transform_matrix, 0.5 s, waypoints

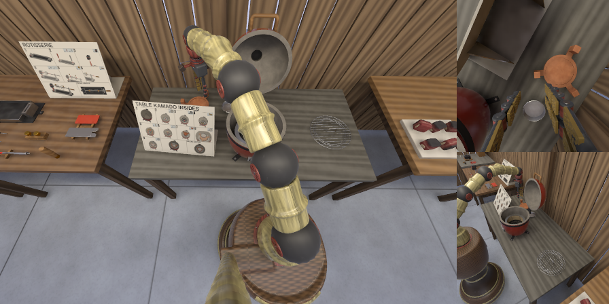R 778 281 240, 0 -1 -100, 91 41 -1, 50. Base. Camera 44 192 939, 45 -3 -89, -6 -100 0
matrix: -0.413 0.911 -0.004 0.778 0.911 0.413 -0.007 0.281 -0.005 -0.006 -1.000 0.240; gripper: 0.050
base: 0.000 0.000 0.000

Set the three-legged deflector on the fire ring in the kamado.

matrix: -0.421 0.907 0.004 0.790 0.907 0.421 -0.002 0.299 -0.003 0.002 -1.000 0.082
